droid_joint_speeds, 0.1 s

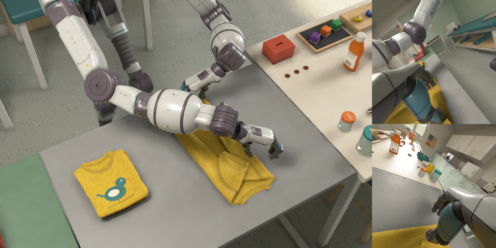R joints 91 3 -53 52 64 -55 -24, 939 166 77, 8 11 -99, 54 83 14, 52, tips 21 22 153, 30 94 155, 6 95 154. L joints 46 33 -20 111 84 -85 -56, 569 103 38, -2 -25 -97, 5 97 -25, 70, tips 21 -13 153, 30 -103 155, 6 -104 155. Torso joints 420. Base. Camera 1600 -558 1432, -53 33 -78, 53 85 -1

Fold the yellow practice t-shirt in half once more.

[0.00, 0.17, -0.07, 0.33, -0.48, -0.04, 0.79, 0.55, 0.000, 0.000, 0.000, 0.000, 0.000, 0.000, 0.000, 0.000, 0.000, 0.00, 0.00, 0.00, 0.00, 0.00, 0.00, 0.00, 0.40, 0.000, 0.000, 0.000, 0.000, 0.000, 0.000, 0.000, 0.000, 0.000, 0.000, 0.000, 0.000, 0.00]
